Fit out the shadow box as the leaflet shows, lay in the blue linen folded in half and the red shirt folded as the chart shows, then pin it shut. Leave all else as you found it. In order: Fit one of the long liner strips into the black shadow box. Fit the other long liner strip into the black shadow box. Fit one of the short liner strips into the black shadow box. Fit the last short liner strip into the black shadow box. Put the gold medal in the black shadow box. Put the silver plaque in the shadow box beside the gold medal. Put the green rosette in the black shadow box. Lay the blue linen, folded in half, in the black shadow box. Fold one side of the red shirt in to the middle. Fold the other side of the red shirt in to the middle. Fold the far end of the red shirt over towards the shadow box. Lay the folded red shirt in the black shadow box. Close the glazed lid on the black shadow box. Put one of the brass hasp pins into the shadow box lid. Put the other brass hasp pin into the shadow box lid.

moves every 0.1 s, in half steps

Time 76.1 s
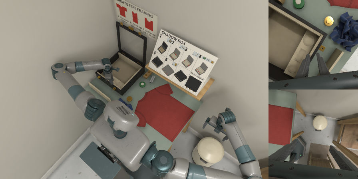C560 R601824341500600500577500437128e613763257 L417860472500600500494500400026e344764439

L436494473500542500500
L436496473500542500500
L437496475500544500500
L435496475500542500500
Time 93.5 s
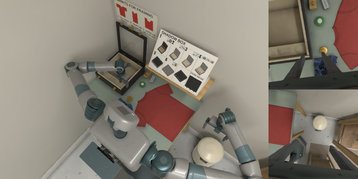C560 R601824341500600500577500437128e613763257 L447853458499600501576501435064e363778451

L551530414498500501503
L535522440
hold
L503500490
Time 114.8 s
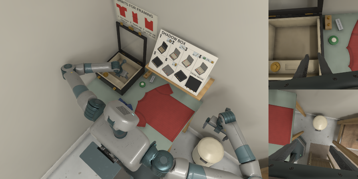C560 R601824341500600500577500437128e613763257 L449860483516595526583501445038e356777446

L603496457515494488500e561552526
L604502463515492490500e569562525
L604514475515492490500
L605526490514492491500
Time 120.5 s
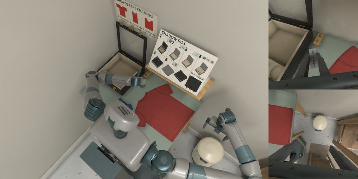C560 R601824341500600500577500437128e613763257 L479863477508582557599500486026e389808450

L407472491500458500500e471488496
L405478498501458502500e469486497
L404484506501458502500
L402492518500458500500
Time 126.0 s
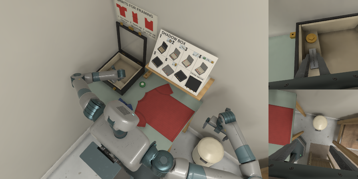C560 R601824341500600500577500437128e613763257 L413878493456582537565501576028e365802443

hold
hold
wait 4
L505462492
L512428487
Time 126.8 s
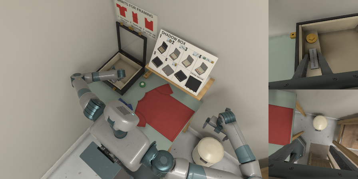C560 R601824341500600500577500437128e613763257 L413877493456582537565501576035e365801443

L518406487499502498500
L522414485497506499503
L529440487496516500500
L538464488493528498500
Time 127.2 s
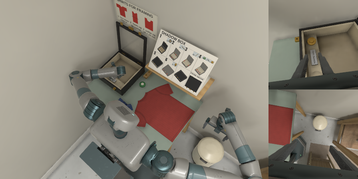C560 R601824341500600500577500437128e613763257 L418863490458582538568501573038e364797445

L543484488491536499500
L544494487491538499505
L546498487491538499500
L549498488490540497500
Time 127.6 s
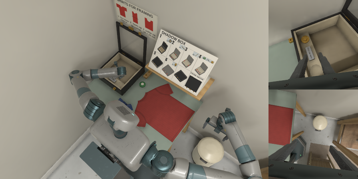C560 R601824341500600500577500437128e613763257 L425861488467585542582504557043e364796445

L549498488490540497500
L548498486490540497505e502490506
L548500486490538497500
L548500486490538497500
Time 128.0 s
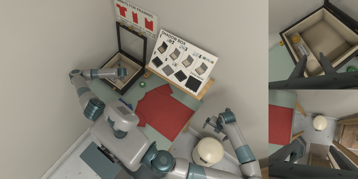C560 R601824341500600500577500437128e613763257 L434861486479588543594506535048e364794446

L548498486490540497500
L547498484490540497505
L547498484490540497500
L547498484490540497500
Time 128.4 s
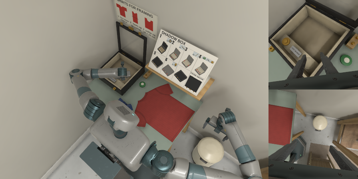C560 R601824341500600500577500437128e613763257 L443861484490590542599506511053e365794447

L548498486490540497500
L547498484490540497505
L547498484490538497500
L547498482490538497500
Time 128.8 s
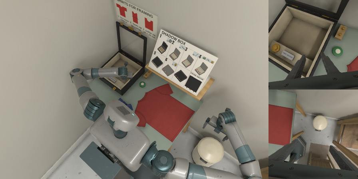C560 R601824341500600500577500437128e613763257 L451861481501593537599505487058e366793448

L547498482490538497500
L547500482490540497505
L547502484490540497500
L550508485490540497503
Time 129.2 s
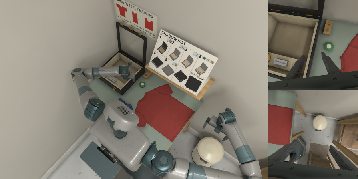C560 R601824341500600500577500437128e613763257 L460861479510595531593502463063e368794449

L554520490491540499500
L559534497493540503500
L563546502493540505500
L564554506493540505505e561530515
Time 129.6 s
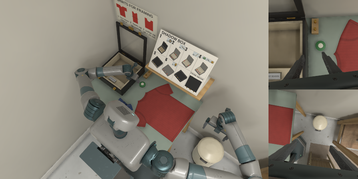C560 R601824341500600500577500437128e613763257 L470866478515596522581500442066e375798450

L564556506495540504500
L560554505495538504500
L550552507496528500500
hold
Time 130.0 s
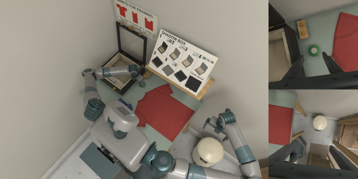C560 R601825341500600500577500437128e613763257 L481876479516597515567500425071e386803452

hold
hold
hold
hold
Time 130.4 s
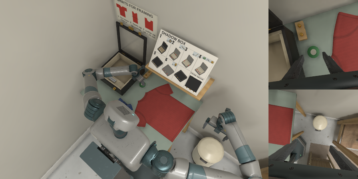C560 R601824341500600500577500437128e613763257 L481876479518597515565500424071e386803452

hold
hold
hold
L503512501
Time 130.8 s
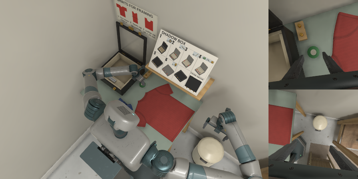C560 R601824341500600500577500437128e613763257 L481877479518597515565500424071e386803452

L507530506500500500497
L511544507
L510546509
L507546506
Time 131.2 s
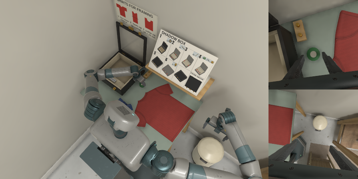C560 R601824341500600500577500437128e613763257 L483883480517597515565500424068e389806452

L505542502500500500500
L500530500
hold
hold
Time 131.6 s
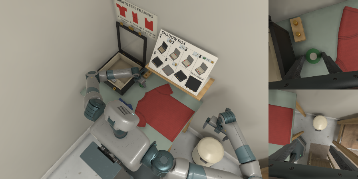C560 R601824341500600500577500437128e613763257 L484889481517597515565500424068e390809451

hold
hold
L499498498500500500460
L499498498500500500460
L499498498500500500460
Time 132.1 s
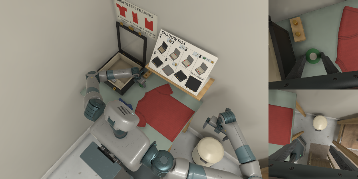C560 R601824341500600500577500437128e613763257 L484889480517597515565500424058e390809451

L499498498500500500490
L497498499500500500490
L497498499500500500490
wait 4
L493470494
L485442489
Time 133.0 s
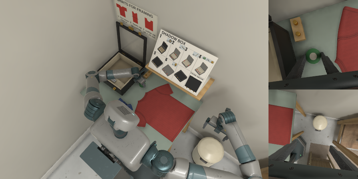C560 R601824341500600500577500437128e613763257 L483887480517597515565500424057e390808451

L477422485500498500500
L468420482
L463422482500496500500
L459426481500496500500
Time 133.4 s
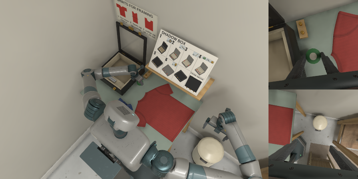C560 R601824341500600500577500437128e613763257 L478873477517597515567500425057e384802452

L456430480500496500500
L452436482498496501500
L442452488498494501500
L429468493498494501500e441454490
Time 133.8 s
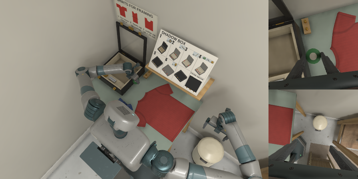C560 R601824341500600500577500437128e613763257 L469863475516597516569500427057e375795452

L420484498500492500500
L415492500500492500500
L413498503500492500500
L413498503500494500500
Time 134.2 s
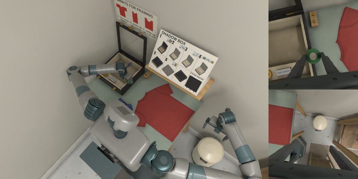C560 R601824341500600500577500437128e613763257 L454862475516597516572500431057e363787448

L413498503500494500500
L413498503498494501500
L415502502500492500500
L422508502
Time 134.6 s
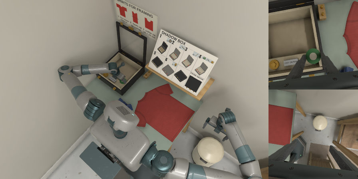C560 R601824341500600500577500437128e613763257 L440862476515597517575500434057e351777443

L440528499500496500500
L461546500
L480566499
L491572499501498502500
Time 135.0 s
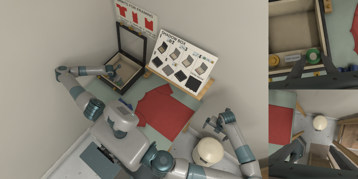C560 R601824341500600500577500437128e613763257 L433871476515598517576500435057e347774440

L495554498
L497526497
hold
hold
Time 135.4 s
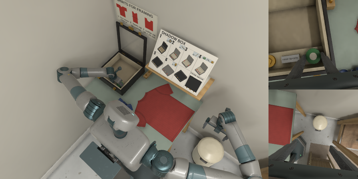C560 R601824341500600500577500437128e613763257 L433876476514598517576500435057e348778440

hold
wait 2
L499500498
L499502498499500498500
L499504498
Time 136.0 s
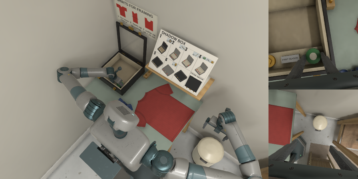C560 R601824341500600500577500437128e613763257 L433876476514598517576500435057e348778440

L499504498
L499504498
L499504498
L499504498
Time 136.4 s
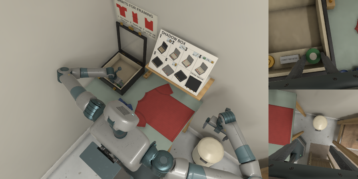C560 R601824341500600500577500437128e613763257 L433877476515598517576500435057e349778440

L499504498502502499500
L499504498
L499504498
L499504498
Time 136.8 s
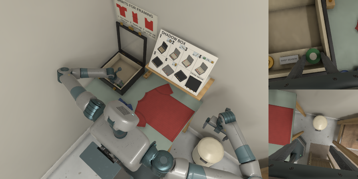C560 R601824341500600500577500437128e613763257 L433878476515597517576500435057e349779440

L499506498
hold
L499504498
L499504498
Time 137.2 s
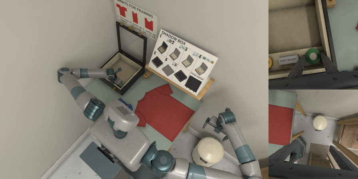C560 R601824341500600500577500437128e613763257 L433880476515597517576500435057e349779440

L499504498
hold
L499498498
hold
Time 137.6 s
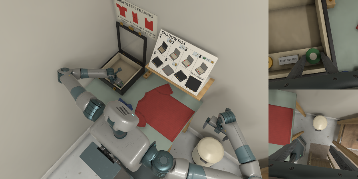C560 R601824341500600500577500437128e613763257 L433880476515597517576500435057e349779440

hold
hold
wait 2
L499498498500500500510
L499498498500500500506
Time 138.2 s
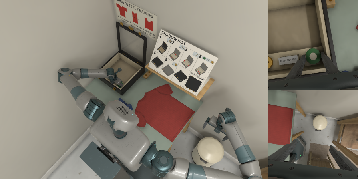C560 R601824341500600500577500437128e613763257 L433880476515597517576500435068e349779440

hold
hold
hold
hold
hold
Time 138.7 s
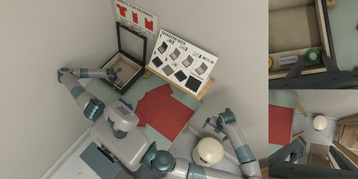C560 R601824341500600500577500437128e613763257 L433880476515597517576500435063e349779440

hold
hold
hold
hold
hold
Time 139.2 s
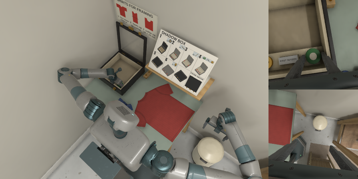C560 R601824341500600500577500437128e613763257 L433880476515597517576500435063e349779440

L496460495
L494424489498500501508
L495398476496498501500
L501400457493498505513
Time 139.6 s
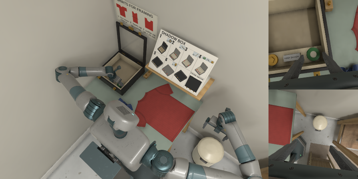C560 R601824341500600500577500437128e613763257 L432870475514598517576500435071e346773440

L508408437488498509500
L514412420485500512514
L513422411485500512500
L514428407485500512515
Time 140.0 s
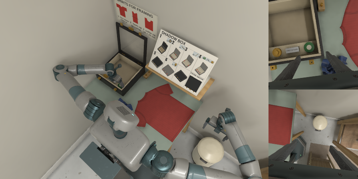C560 R601824341500600500577500437128e613763257 L434854463509599510577500436098e346770440

L512438403486500509500
L514442401488500509515
L515444398488500509500
L514448403490500508500
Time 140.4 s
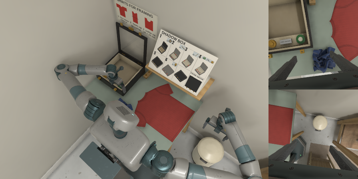C560 R601824341500600500577500437128e613763257 L436844446503600503577500436128e349771442

L510462432491500505500
L504482464
hold
hold
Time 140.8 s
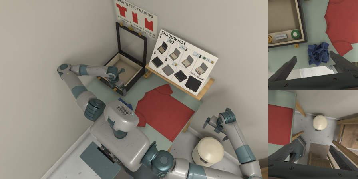C560 R601824341500600500577500437128e613763257 L437839438500600500577499436128e352774444

L497498499500500500500
L499498498
hold
L499506498500500500475
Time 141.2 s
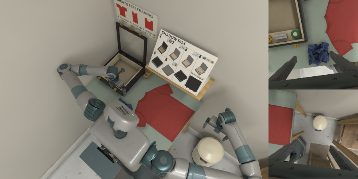C560 R601824341500600500577500437128e613763257 L437839438500600500577499436128e352774444

L494536502
L488572507500500500460
L483598511500500500476
L483608513501500502475
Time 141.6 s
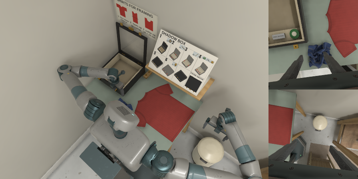C560 R601824341500600500577500437128e613763257 L436849439500600499577499436079e351776443

L483610513
L485610512502500499492
L488608509
L491602504
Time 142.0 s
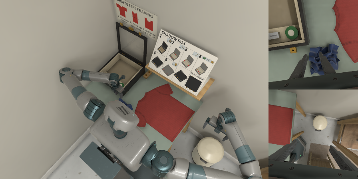C560 R601824341500600500577500437128e613763257 L433869441500600499577500436046e351782441

L496570500
L497534499
hold
hold
